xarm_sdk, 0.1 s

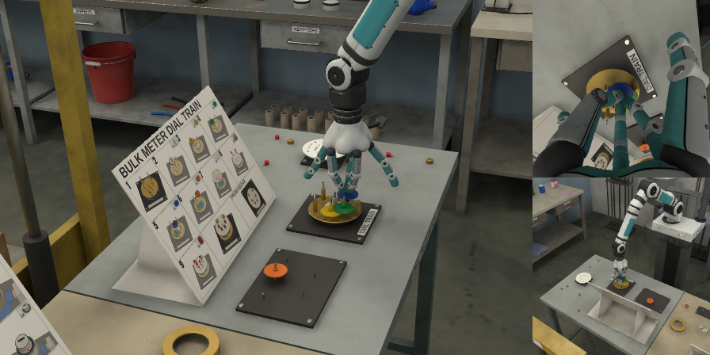R 565 -119 83, -4 5 -100, -10 99 6, 0, tips 0 -8 146, 94 -31 143, 5 6 148, -6 6 147, -96 -31 142. Base. Camera 148 1213 852, 37 -80 -47, -92 -40 -4
arm.set_servo_cartesian([564.8, -118.8, 83.0, 176.7, -1.9, -173.9])
arm.set_gripper_position(0)
arm.move_thumb(0.0, -7.9, 145.9)
arm.move_index(94.2, -30.5, 142.8)
arm.move_middle(5.0, 5.7, 147.7)
arm.move_ring(-6.0, 5.9, 146.7)
arm.move_little(-96.5, -31.2, 142.3)
base.move(0.0, 0.0, 0.0)

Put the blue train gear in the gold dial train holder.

arm.set_servo_cartesian([564.7, -118.7, 76.9, 176.7, -1.8, -173.9])
arm.move_thumb(0.0, -3.7, 143.6)
arm.move_index(94.3, -30.6, 142.8)
arm.move_middle(1.2, 0.0, 143.9)
arm.move_ring(-3.4, 2.2, 144.4)
arm.move_little(-101.9, -33.1, 138.9)
